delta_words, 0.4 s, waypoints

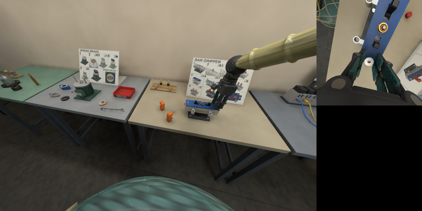R 358 417 481, 0 100 0, 14 0 99, 29. Base. Camera 532, 0 67 74, 100 0 0

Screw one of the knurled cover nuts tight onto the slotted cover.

R right 1 near 1 ccw 49 B500500500
